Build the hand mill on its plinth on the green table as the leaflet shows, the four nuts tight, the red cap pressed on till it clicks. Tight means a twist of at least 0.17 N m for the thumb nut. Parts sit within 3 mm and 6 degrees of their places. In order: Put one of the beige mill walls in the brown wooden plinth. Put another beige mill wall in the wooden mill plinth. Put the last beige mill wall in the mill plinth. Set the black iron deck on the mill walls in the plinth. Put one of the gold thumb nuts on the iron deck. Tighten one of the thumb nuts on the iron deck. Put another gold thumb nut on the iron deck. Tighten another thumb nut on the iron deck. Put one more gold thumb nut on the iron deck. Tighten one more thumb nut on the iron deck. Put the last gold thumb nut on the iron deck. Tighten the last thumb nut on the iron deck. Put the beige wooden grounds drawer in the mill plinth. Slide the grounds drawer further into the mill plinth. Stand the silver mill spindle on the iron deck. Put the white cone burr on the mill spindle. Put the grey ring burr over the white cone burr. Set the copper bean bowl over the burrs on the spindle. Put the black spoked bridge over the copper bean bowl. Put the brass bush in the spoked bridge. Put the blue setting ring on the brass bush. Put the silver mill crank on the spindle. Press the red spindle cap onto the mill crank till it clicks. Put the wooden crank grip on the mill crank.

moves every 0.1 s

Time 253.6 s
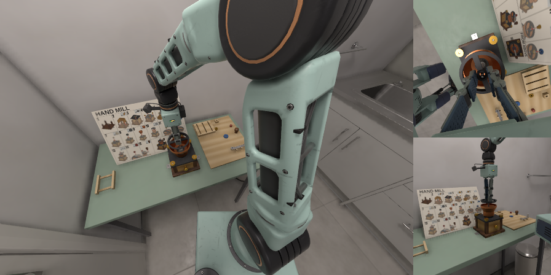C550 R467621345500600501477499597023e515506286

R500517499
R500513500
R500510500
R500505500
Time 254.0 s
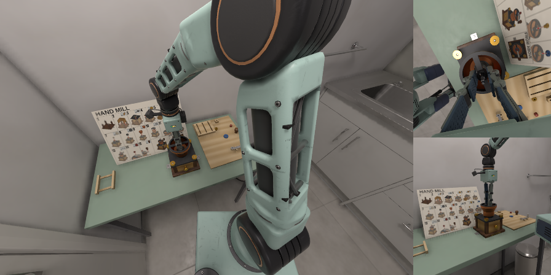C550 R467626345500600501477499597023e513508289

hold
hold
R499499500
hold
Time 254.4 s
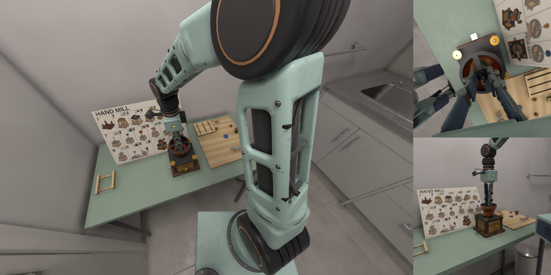C550 R467626345500600501477499597023e513508289

hold
R500500500500500500513
hold
hold
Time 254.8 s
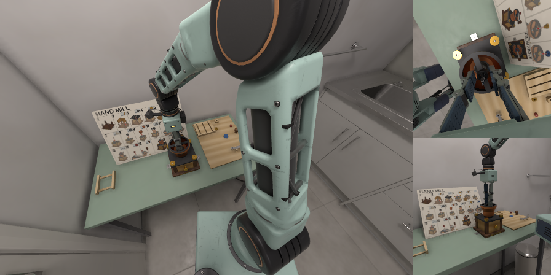C550 R466626345500600501477499597036e513508289

hold
R500499500
R500491500
R500481500
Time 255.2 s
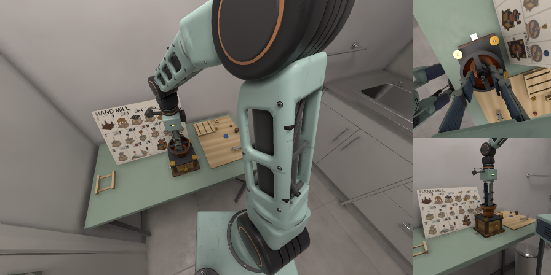C550 R467625345500600501477499597036e513507288

R501469501
R503462504
R510467512500499500500
R518479521
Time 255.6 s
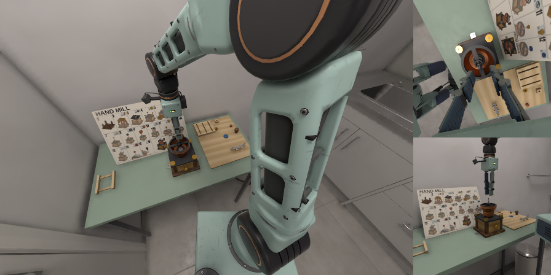C550 R469609349499600502476498597036e517505283

R526495532499499500500
R531509539499498500500
R533519541500498500500
R533524539500498500500
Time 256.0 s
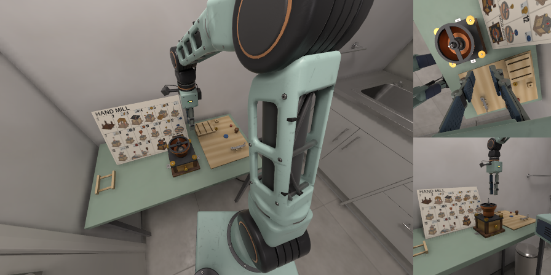C550 R483614364499600501473499596036e519508291

R531526537501498499500
R531530538501498499500
R530532537501498500500
R530533536501498500500
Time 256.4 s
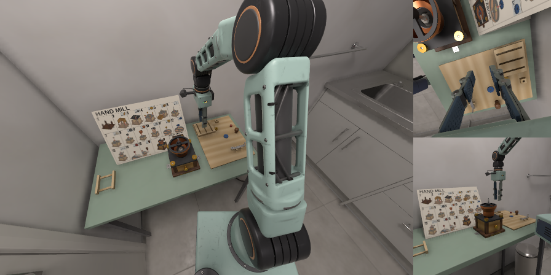C550 R496627381500600501470499595036e521515305

R529533535500498500500
R527534534
R527536533501499500500
R526537532501498500500
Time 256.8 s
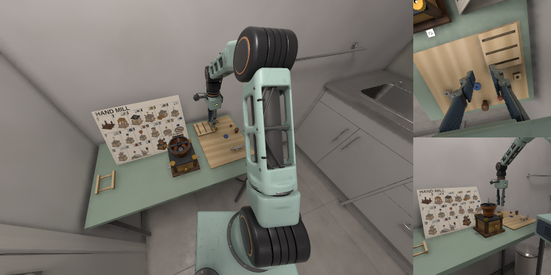C550 R509642395500600500468500595036e525527320

R524537529
R521537526501499500500
R514530518
R507520510
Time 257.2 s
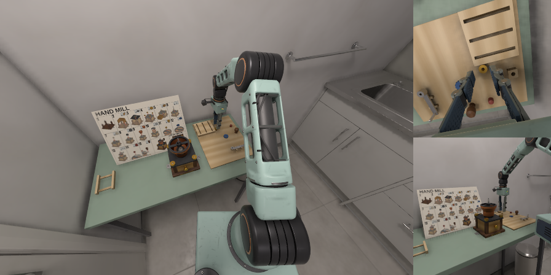C550 R516656404500600499466500594036e528540331

R502510503
R501503501
hold
hold
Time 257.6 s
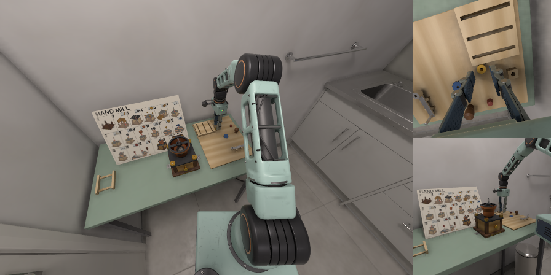C550 R517657405500600500466500594036e529542332

R499504500
R500507500
R500510500
R501510500
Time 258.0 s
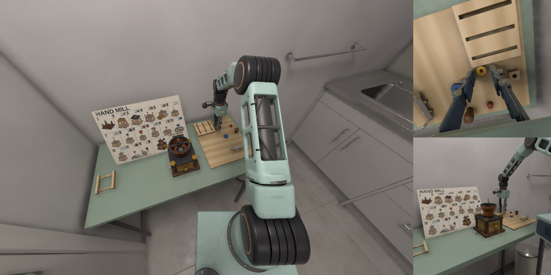C550 R517661405500600500466500594036e529543333

R500507500
R500502500501500500500
hold
hold
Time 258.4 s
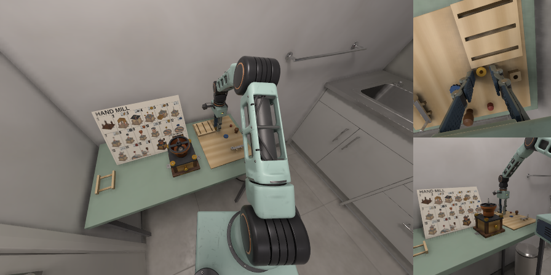C550 R517662405500600501466499594036e529544333

hold
R500500500500500500464
hold
hold
hold
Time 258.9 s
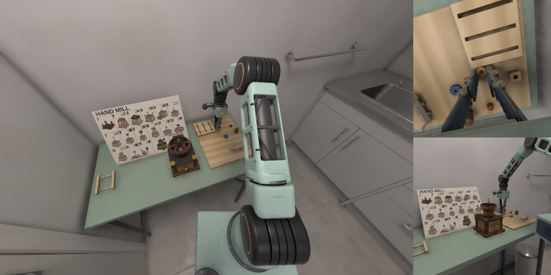C550 R517662405500600501466499594020e529544333

hold
hold
hold
hold
R500491499
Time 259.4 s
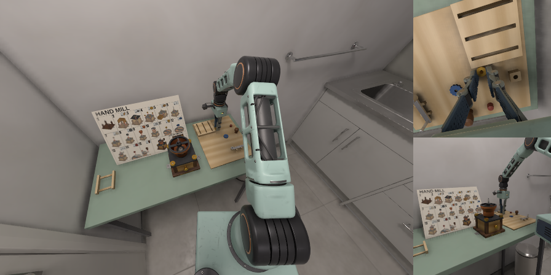C550 R517661405500600501466499594019e529544333

R498481497
R492470490500501500500e492479486
R485464481499503500500e489471479
R478461473499504500500e489467474
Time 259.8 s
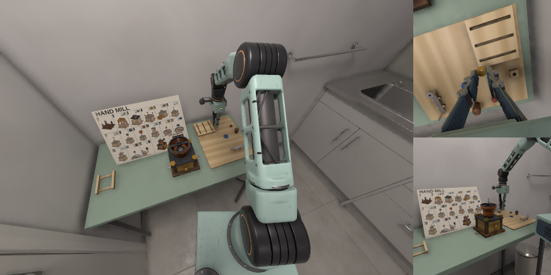C550 R513648399500600501469499595019e526535327

R475462469499505500500e490468470
R473464467499506500500
R472465465499506500500
R472467464499506500500
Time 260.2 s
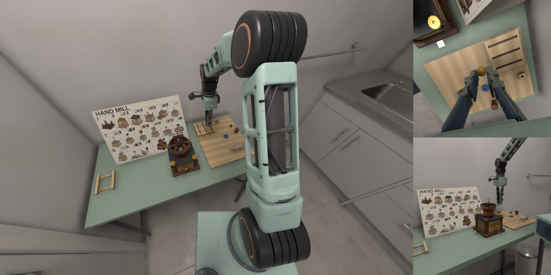C550 R501632385500600502477498597019e522521313

R471468463499506500500
R470470463499506500500
R470471463499506500500
R470472463499506500500
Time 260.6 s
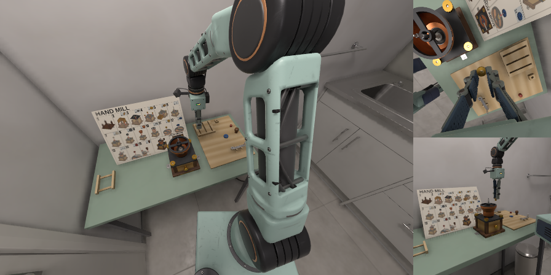C550 R488620369500600502486498599019e518511298

R469472462499507500500
R468474460499507500500
R469478461499506500500
R472484465499506500500
